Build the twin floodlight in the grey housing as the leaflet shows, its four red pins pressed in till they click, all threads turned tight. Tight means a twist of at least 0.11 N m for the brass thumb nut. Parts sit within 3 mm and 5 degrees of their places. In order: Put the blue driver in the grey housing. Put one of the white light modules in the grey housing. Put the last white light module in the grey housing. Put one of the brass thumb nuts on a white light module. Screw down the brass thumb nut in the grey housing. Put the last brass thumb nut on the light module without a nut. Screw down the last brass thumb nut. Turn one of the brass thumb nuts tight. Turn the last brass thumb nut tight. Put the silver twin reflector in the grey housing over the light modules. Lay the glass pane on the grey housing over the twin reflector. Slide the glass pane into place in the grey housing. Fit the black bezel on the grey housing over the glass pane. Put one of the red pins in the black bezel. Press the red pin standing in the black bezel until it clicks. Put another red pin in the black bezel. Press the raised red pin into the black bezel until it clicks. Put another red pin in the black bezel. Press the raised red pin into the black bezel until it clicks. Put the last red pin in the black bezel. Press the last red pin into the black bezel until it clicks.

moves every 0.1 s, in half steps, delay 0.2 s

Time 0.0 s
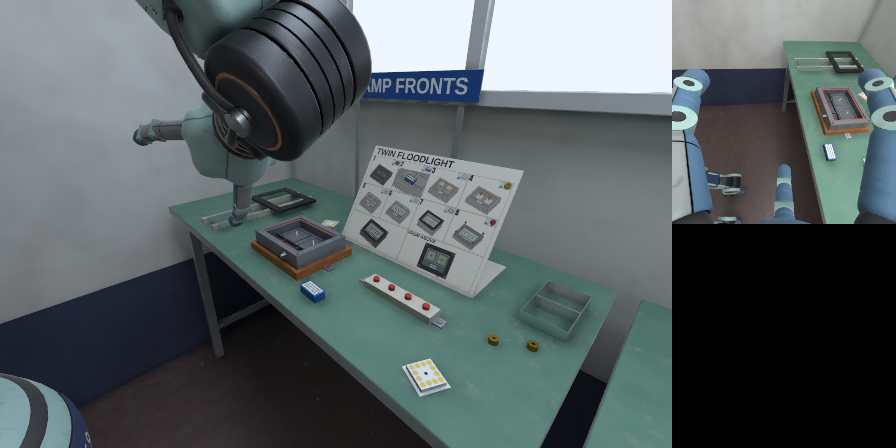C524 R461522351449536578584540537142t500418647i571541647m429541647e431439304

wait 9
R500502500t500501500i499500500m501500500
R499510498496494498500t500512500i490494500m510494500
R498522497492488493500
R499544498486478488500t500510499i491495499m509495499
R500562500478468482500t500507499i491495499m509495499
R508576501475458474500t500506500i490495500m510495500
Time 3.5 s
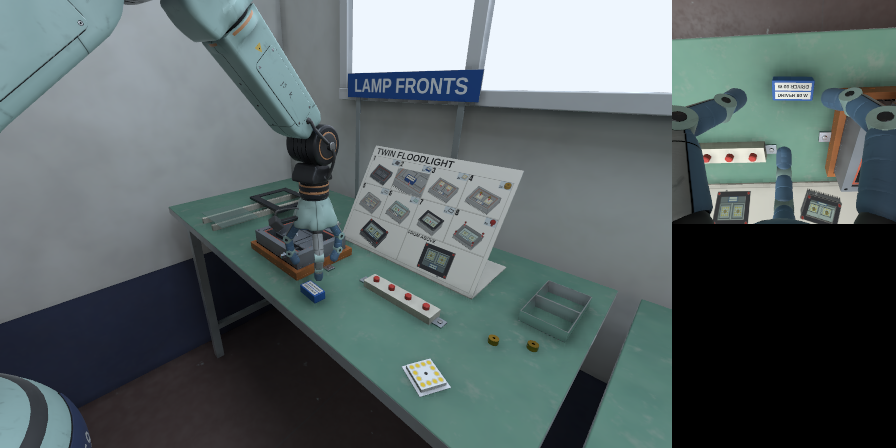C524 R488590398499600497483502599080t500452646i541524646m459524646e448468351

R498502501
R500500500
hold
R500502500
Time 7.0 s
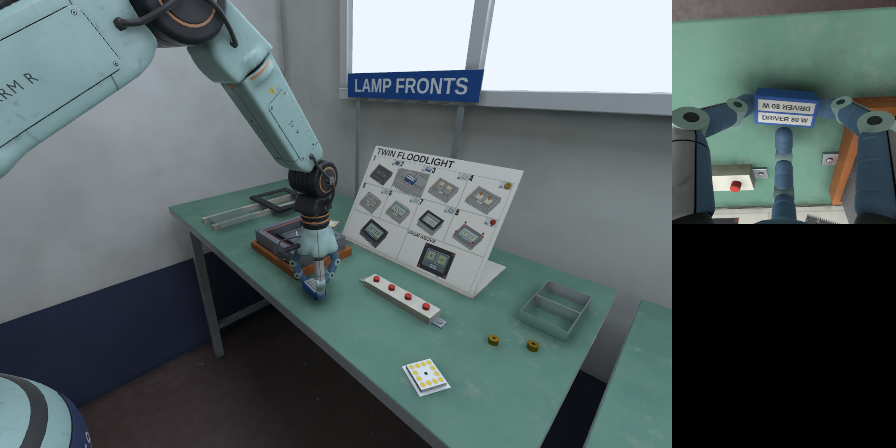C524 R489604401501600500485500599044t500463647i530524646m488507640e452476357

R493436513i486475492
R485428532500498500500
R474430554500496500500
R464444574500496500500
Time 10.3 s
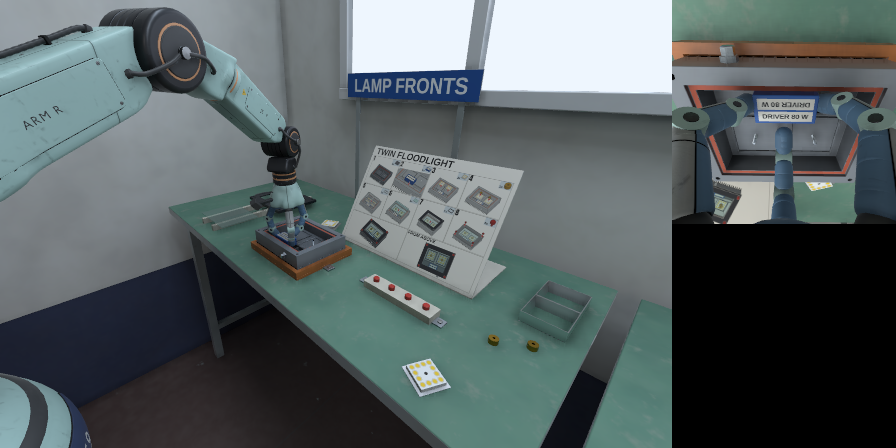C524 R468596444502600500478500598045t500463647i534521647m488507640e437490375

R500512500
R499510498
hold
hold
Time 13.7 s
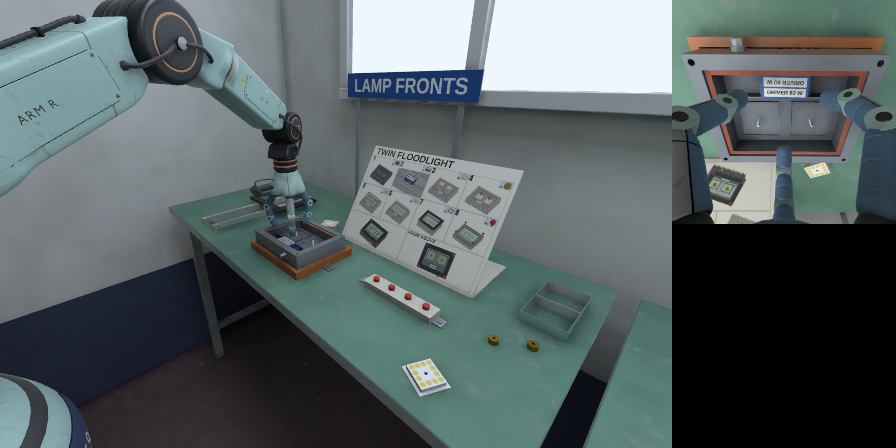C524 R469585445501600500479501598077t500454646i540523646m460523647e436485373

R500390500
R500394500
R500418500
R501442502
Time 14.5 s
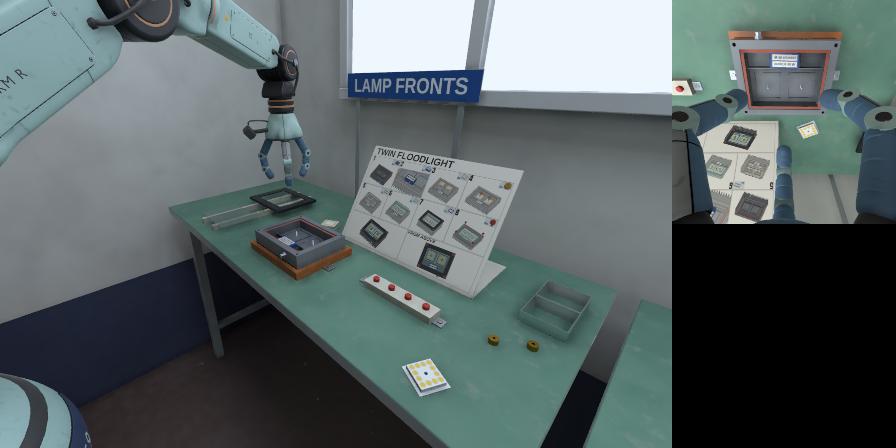C524 R469554445501600500479500598076t500454646i540523646m460523647e434475367

hold
hold
B507502500
B518505500
B530508500
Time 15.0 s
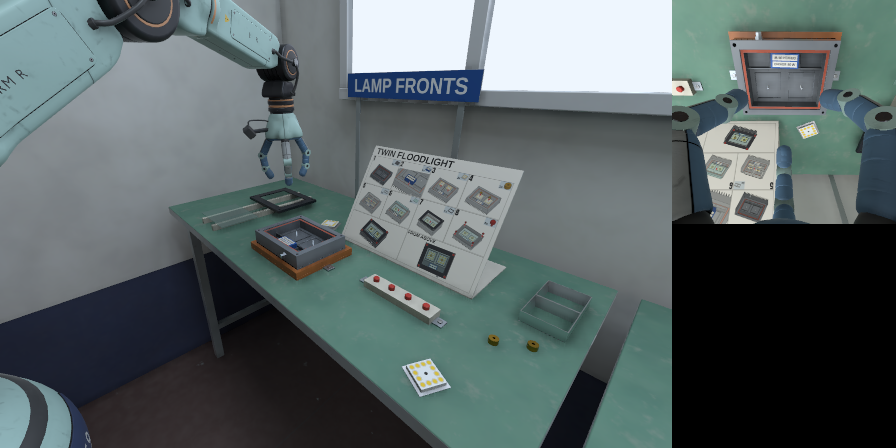C524 R469553445501600500479500598076t500454646i540523646m460523647e434475368

B542510500
B551512500
B557514500
B560516500
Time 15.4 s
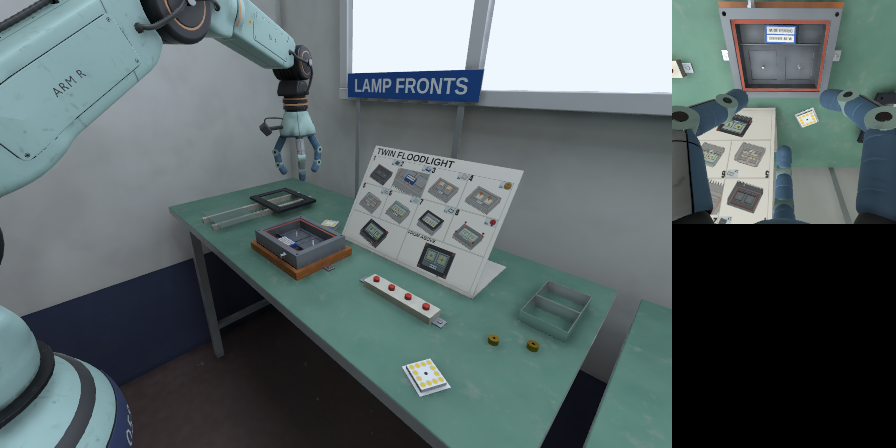C524 R480553459501600500479500598076t500454646i540523646m460523647e445475381

B562516501
B559515501
B554514500
B546512500
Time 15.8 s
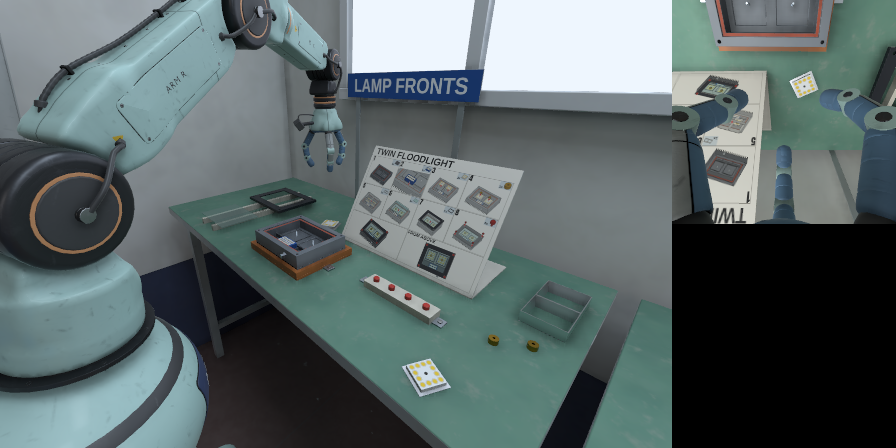C524 R497554481501600500479501598076t500454646i540523646m460523647e462475403

B538509500
B526506500
B514504500
hold
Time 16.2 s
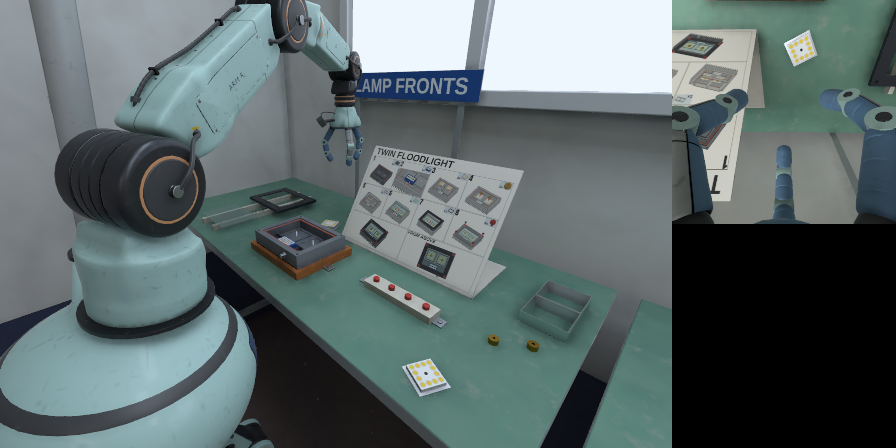C524 R507554494501600499479501598076t500454646i540523646m460523647e471475415

hold
hold
hold
hold
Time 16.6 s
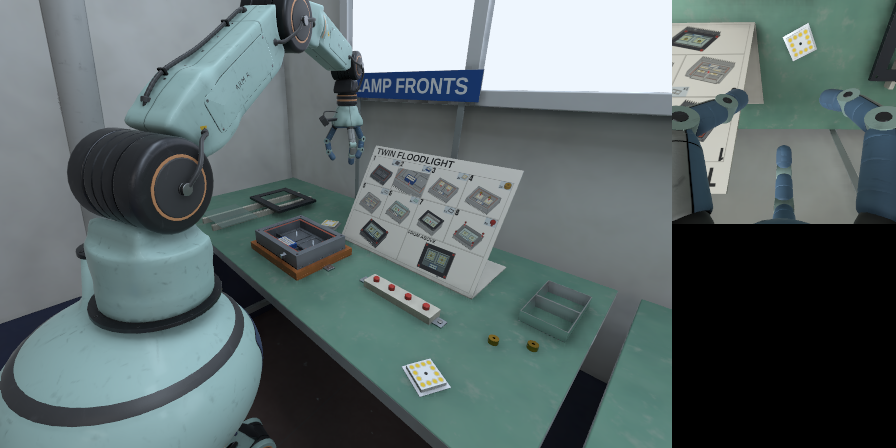C524 R508553495501600500479501598076t500454646i540523646m460523647e473475417

hold
hold
R496512498500508500500t500496500i503502500m496502500
R490528497500516500500
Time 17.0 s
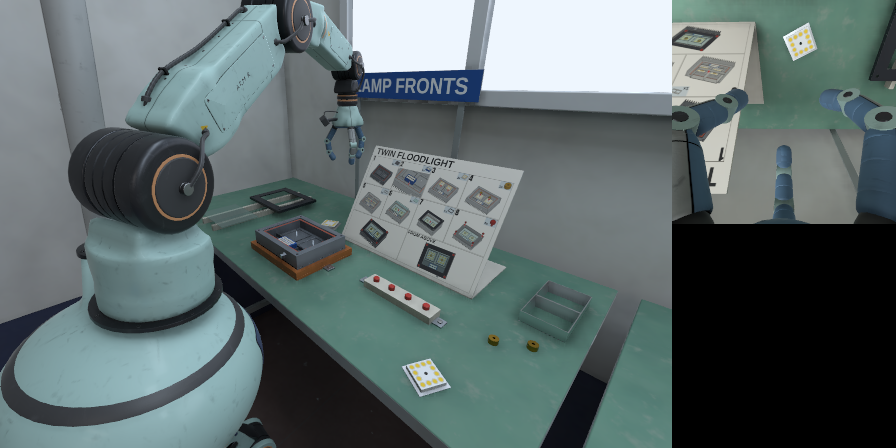C524 R508554496501600500479501598076t500454646i540523646m460523647e473475418

R479550496500524500500t500497500
R469572493501532502500
R465590491501538502500i501500500
R464600490501542502500
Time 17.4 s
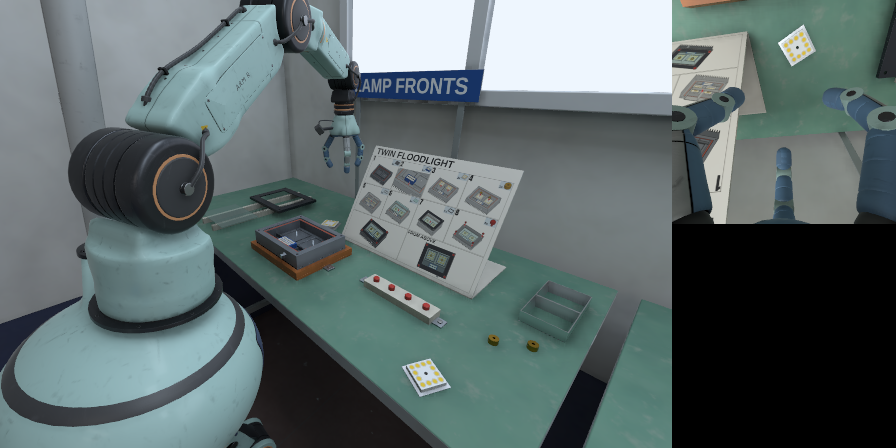C524 R504564495501600500497500600083t500450646i543525646m457525647e472475418

R463606491501542502500
R465602491500540500500
R472588494500532500500
R479572493501524502500
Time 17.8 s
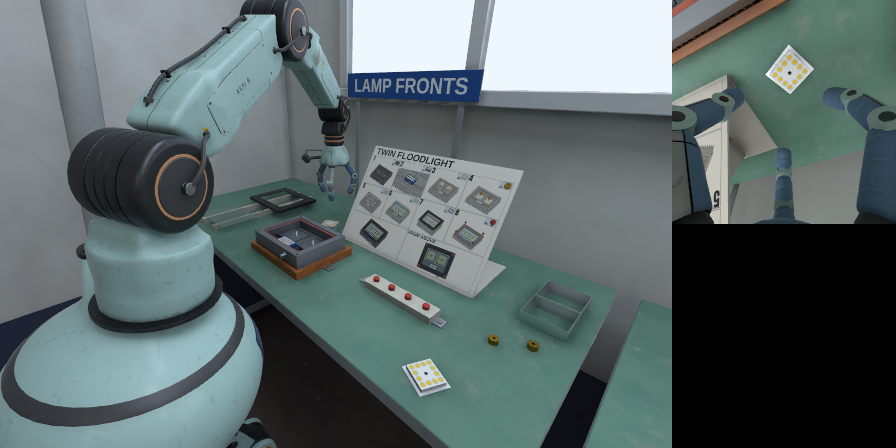C524 R497584493500600500524500597084t500450646i543525646m457525647e471478421

R489552496501516502500
R494532499500508500500
R497516500
hold
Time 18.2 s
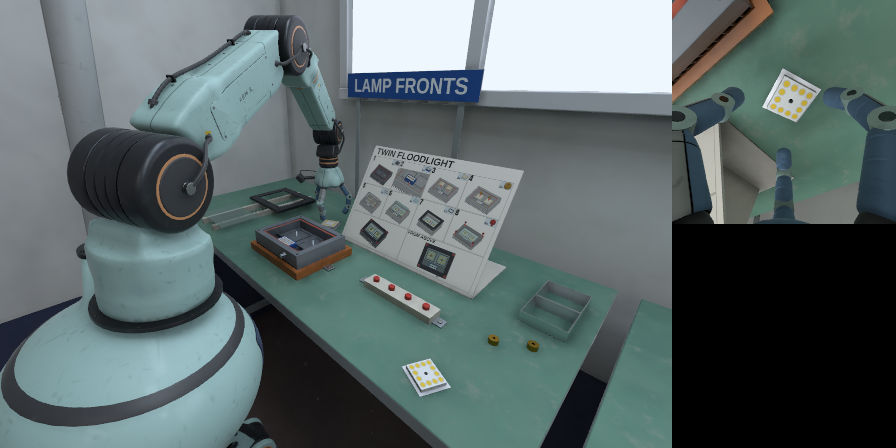C524 R493599492500600500540500592084t500450646i543525646m457525647e471485425

hold
hold
R500502500500510500500
R500506500500520500500
R500508503500536500500
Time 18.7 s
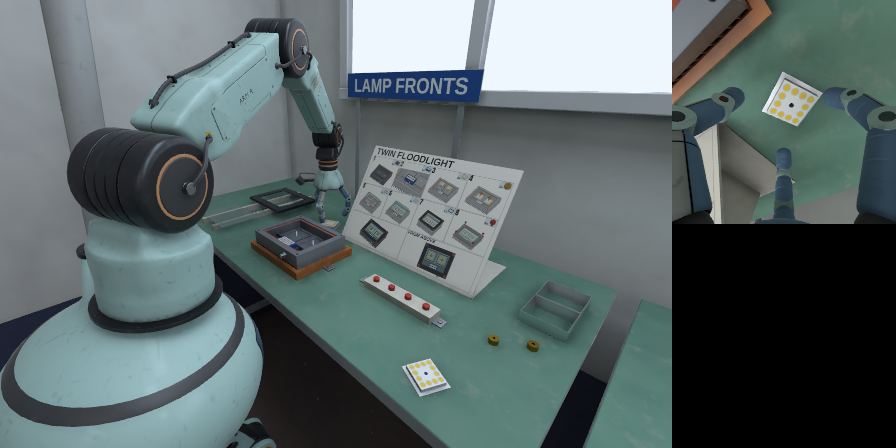C524 R493599492500600500541500591084t500450646i543525646m457525647e471486425

R501506504501550502500
R500506503501562502500
R500508503500572500500
R498508504500576500500
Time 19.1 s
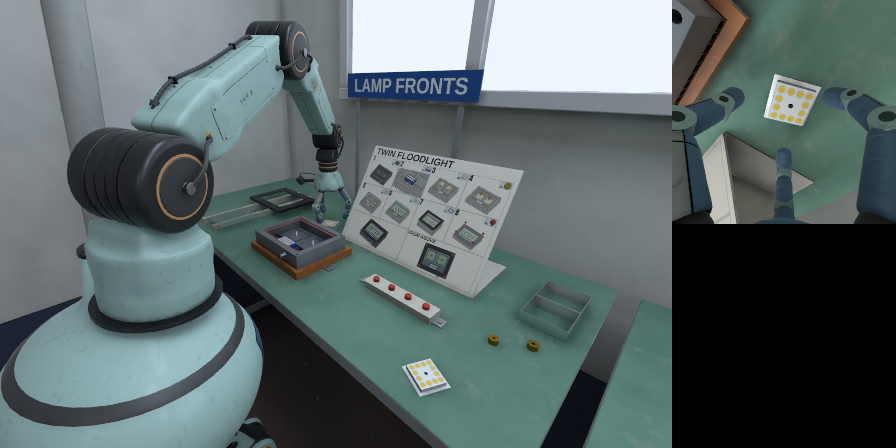C524 R493601492500600500562500578084t500450646i543525646m457525647e471487426

R498506504500574500500
R499506506500572500500
R501506504501570502500
R500506503501566502500
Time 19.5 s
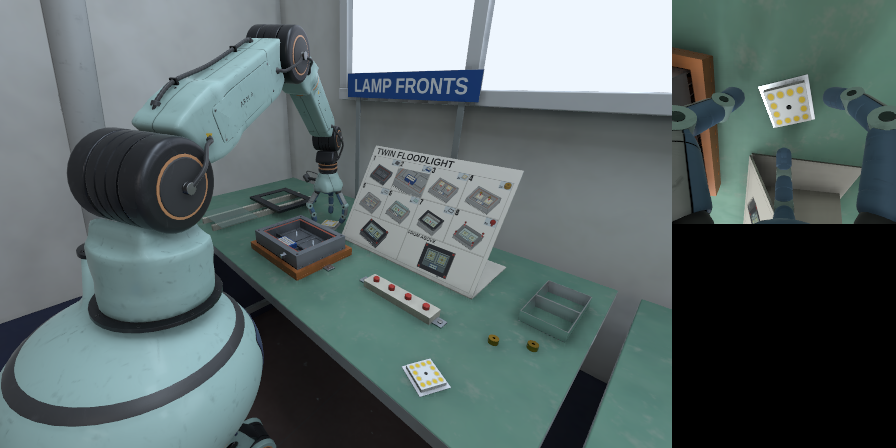C524 R493602493500600500596500528084t500450646i543525646m457525647e471489427

R500506503500558500500
R500506503500550500500
R498508501500542500500
R498514501500528500500
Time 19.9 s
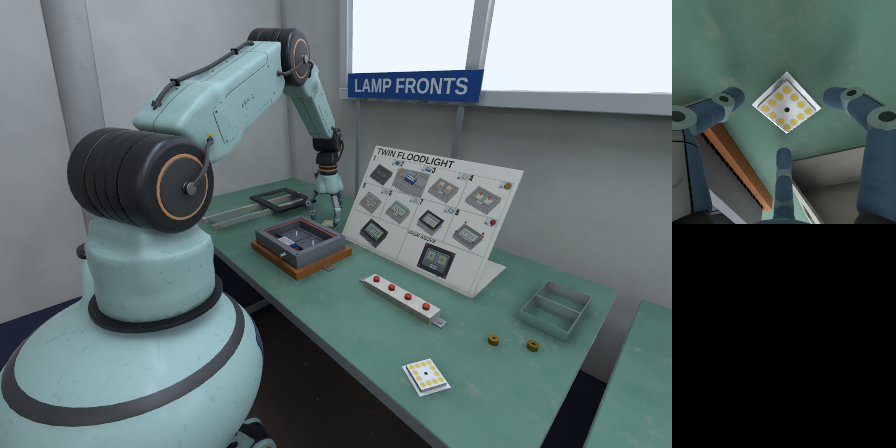C524 R493604494500600500598500482084t500450646i543525646m457525647e471490427

R500520500500516500500
R501520502500508500500
R501516502
R500510500
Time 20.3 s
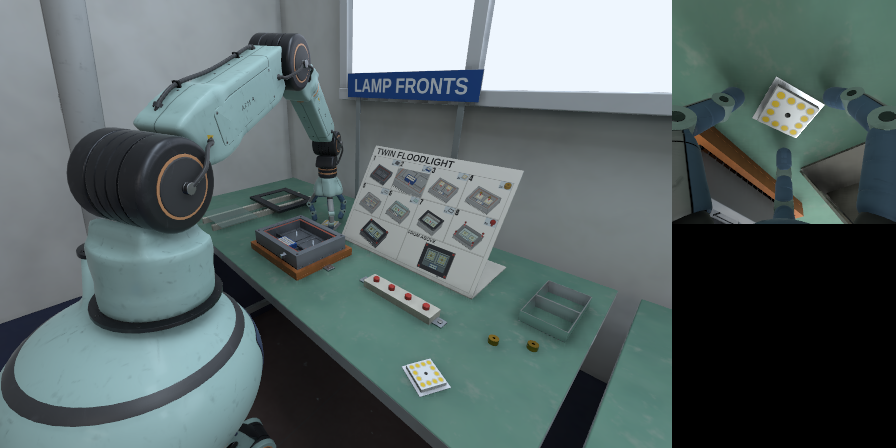C524 R493607494500600500593500463084t500450646i543525646m457525647e471492428

hold
hold
Rt500512500i490494500m510494500
Rm511494500
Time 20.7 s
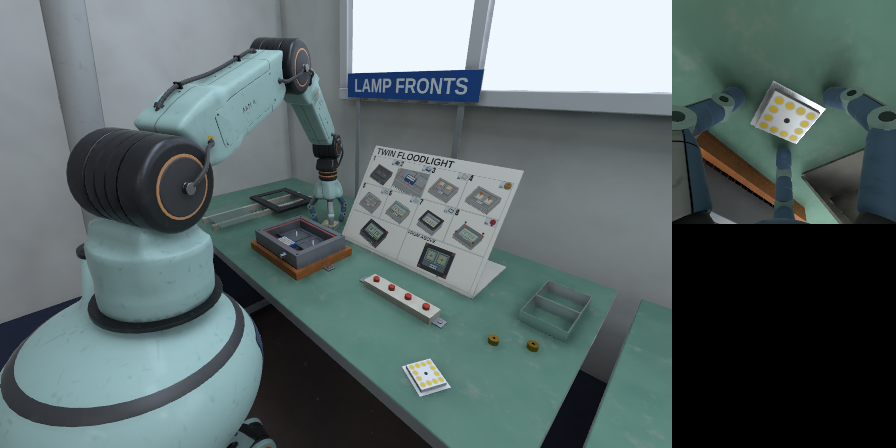C524 R493608494500600500593500463084t500450646i543525646m457525646e471493429

Rt500512500i490494500
Rt500512500i490494500m511494500
Rt500512500i490494500m511494500
Rt500512500i490494500m511494500
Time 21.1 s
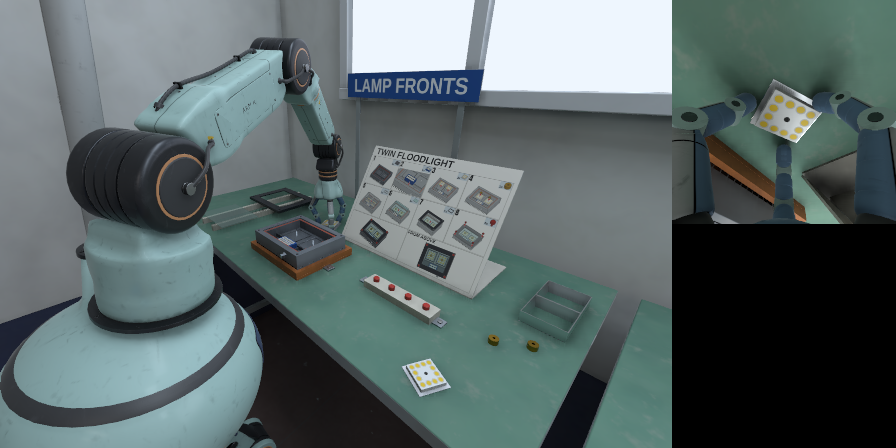C524 R493608494500600499593499463060t500465647i532518647m462521647e471493429

Rt500512500i489494500m511494500
Rt500502499i497499499m504498499
R498506501t500503497i492496496m509495497
Rt500507496i487493494m515492495
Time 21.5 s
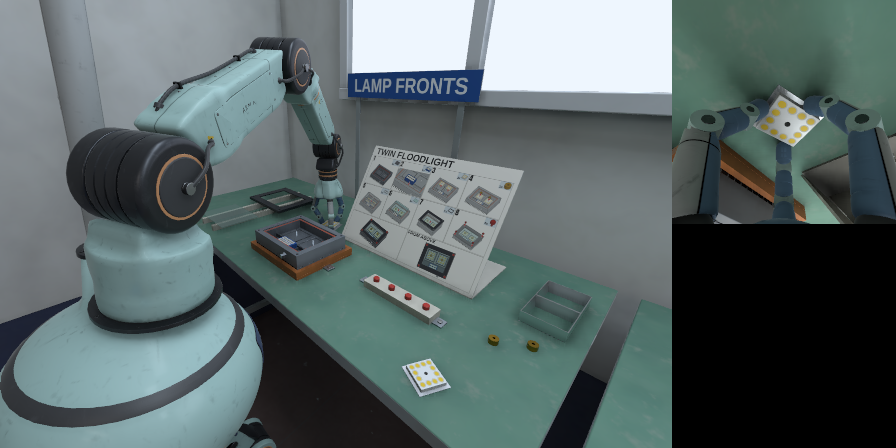C524 R493608494501600499593499463047t500476647i526515648m465520648e471493429

Rt500508496i485492493m517491495
hold
hold
R498498501
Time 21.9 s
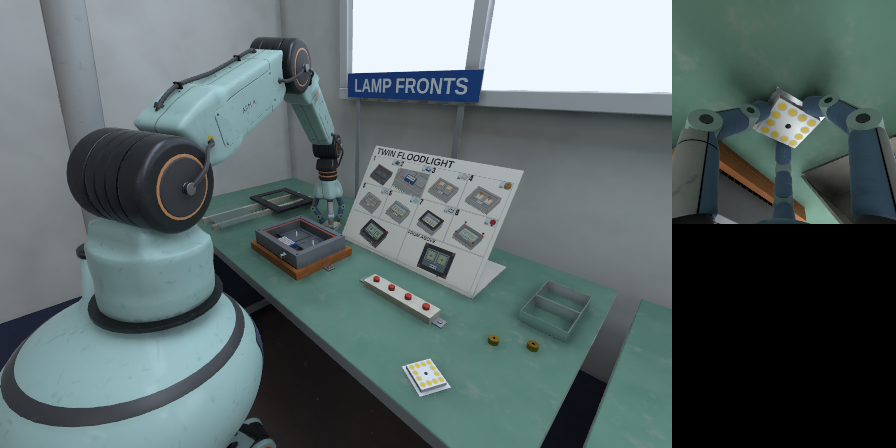C524 R493608494501600500593499463045t500477645i526513646m465519646e471493429

R498490501
R500476500
R499460496501498502500
R493440488500490500500
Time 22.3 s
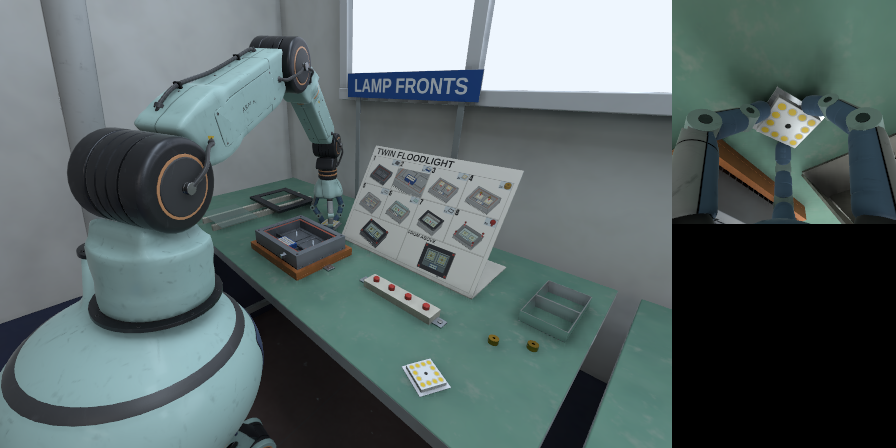C524 R493606494500600500593500463045t500477645i526513646m465519646e471491428

R484428477500478500500
R468428456500460500500
R455438433500444500500
R446456421499434498500
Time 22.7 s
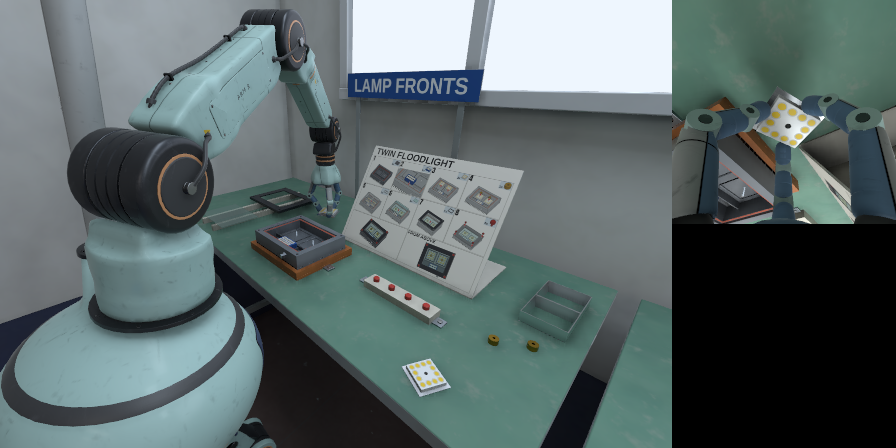C524 R489592489500600501598500479045t500477645i526513646m465519646e468478422

R442476413499428498500
R442494413498426501500
R445506416498428501500
R452516429497438500500
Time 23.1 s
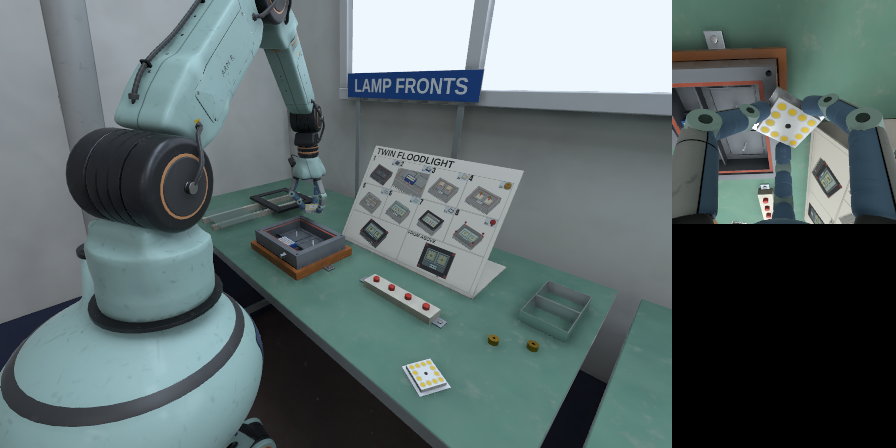C524 R477585471500600501595499531045t500477645i526513646m465519646e463461410

R461520444497450500500
R477522467498468501500
R490520485500484500500
R496514495
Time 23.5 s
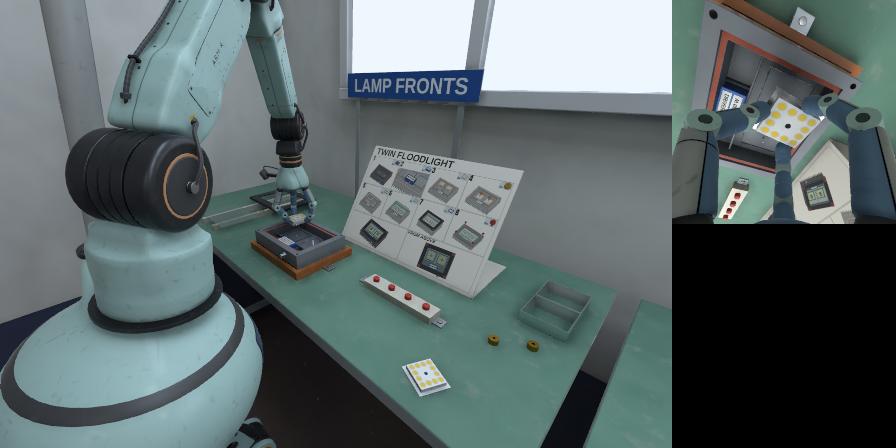C524 R468589459500600501577500564045t500477645i526513646m465519646e460457407

R499504498498500501500
hold
R500500500
R500502500
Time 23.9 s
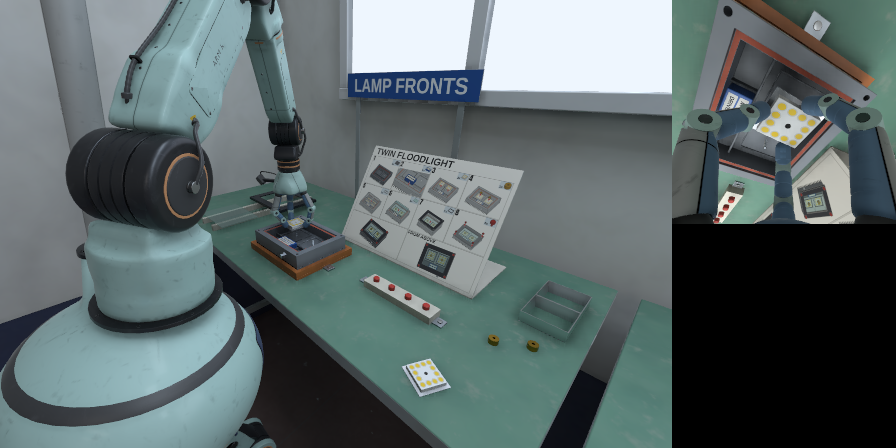C524 R468591458500600500575500566045t500477645i526513646m465519646e460458407

R500506503502496499500
R499512506500492497500
R499518506500492497500
R499520506502492499500
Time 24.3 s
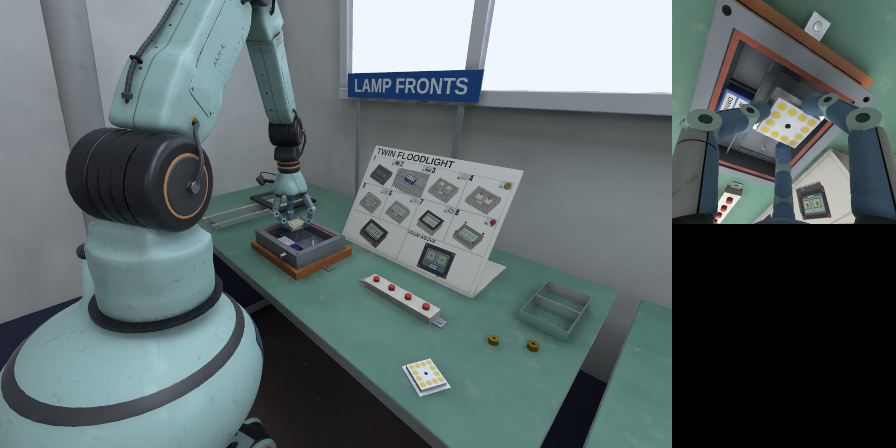C524 R468592458501600500573499568045t500477645i526513646m465519646e460459408

R501514504502496499500
R501510502
hold
hold
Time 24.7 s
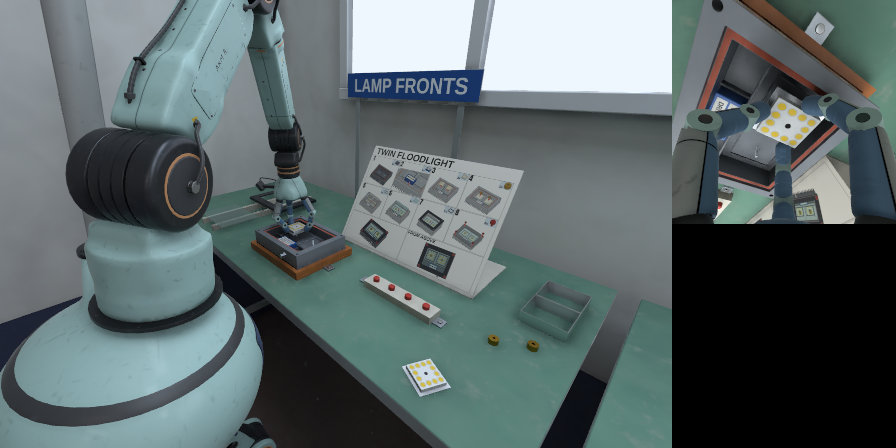C524 R468596459502600501571498571045t500477645i526513646m465519646e460461411

R500500500
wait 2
R500502500
R498504501501498502500
R500506500507498505500
R502508499512500509500
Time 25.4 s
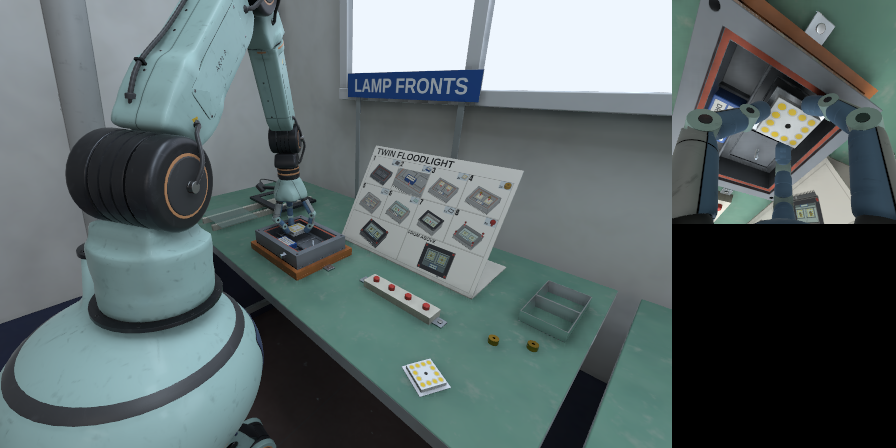C524 R468597459501600501571498571045t500477645i526513646m465519646e460461411

R502508496511500511500
R503508498511500511500
R503508498509500508500
R504506499507500505500
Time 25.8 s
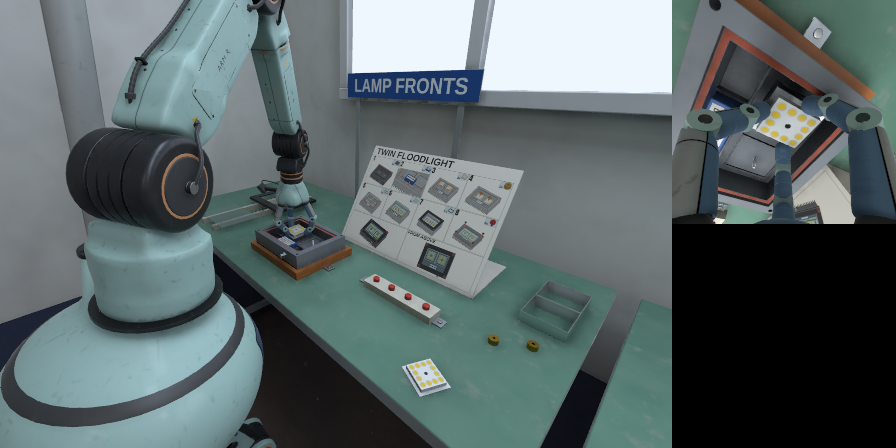C524 R468598459493599510571498571045t500476645i526512646m465519646e463461410

R502504499
hold
hold
R500504500t500505498i487496495m514493496
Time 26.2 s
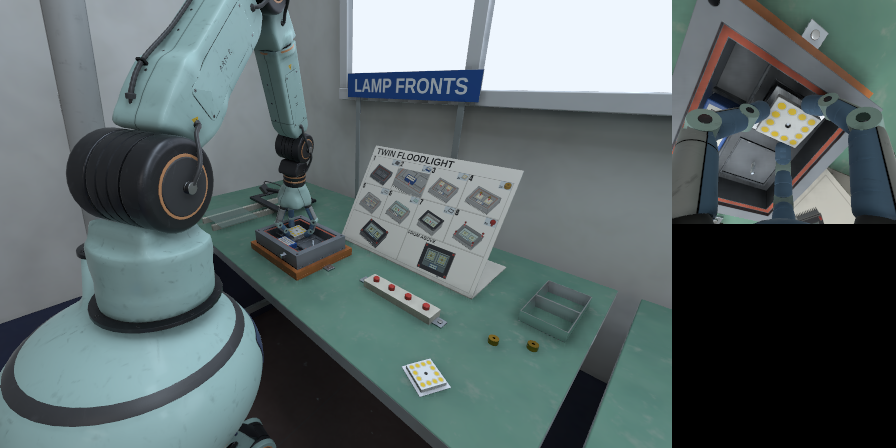C524 R468599459491599513571497571045t500476645i527512646m466518646e464461409

Rt500497500i495501498m508496498
Rt500487501i505506500m502500500
Rt500485501i508508500m499502500
Rt500488501i508509501m499502501
Rt500490502i509509501
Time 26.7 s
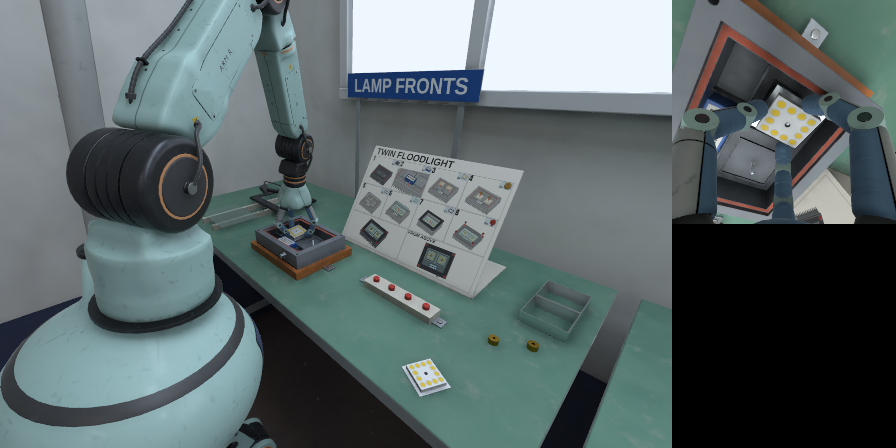C524 R468599459491599513571497571050t500469645i528513646m467518646e465461409

Rt500489502i510507501m499502501
Rt500488502i511506501
Rt500487502i511506501
Rt500486502i512505502m499501500
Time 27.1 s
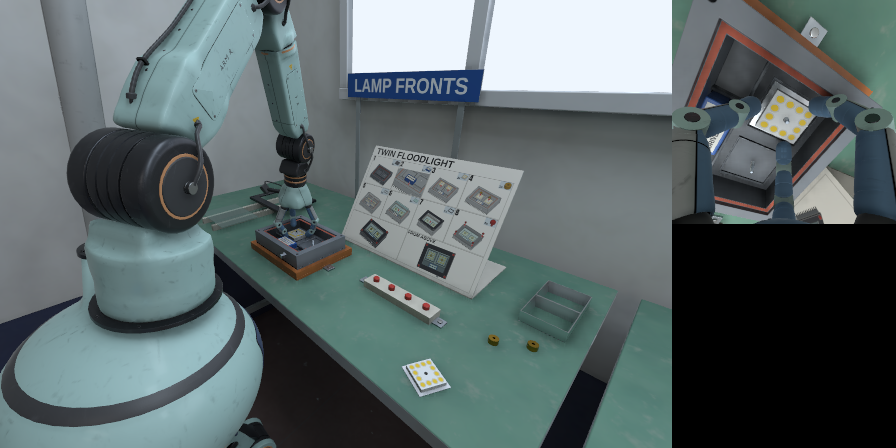C524 R469599459491599513571497571057t500466645i530519645m466520647e465461409

Rt500485502i513505502
Rt500484503i514505502
Rt500483503m500499500
R493504498t500483503i515506502
R495502497t500482502i516506502m501499500
R495498494t500482502
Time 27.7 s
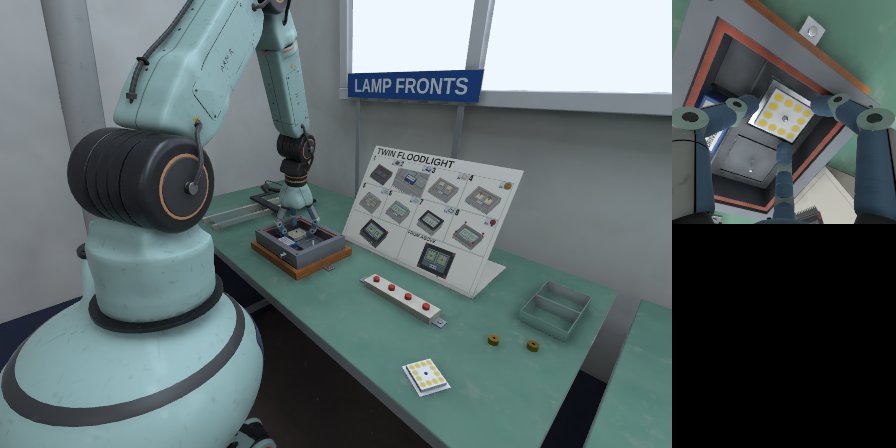C524 R469598460491599514571497570060t500464646i531520646m465521647e465461409

R495494494496500498500t500482502i516505502
R493488495492500496500t500482502
R492480499489498493500t500483501
R494472502487498490500t500495500i513501500
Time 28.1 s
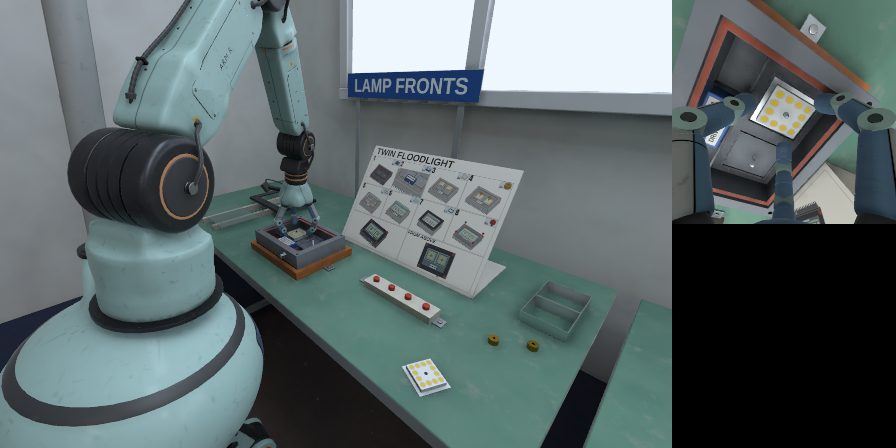C524 R469597459492599511571498570072t500450648i535523648m465520647e464460408

R495472504487500490500t500509499i510500499
R500476503488500491500t500514499i496497499
R501486502491500495500t500512499i489496499
R500494500t500506499i489497499
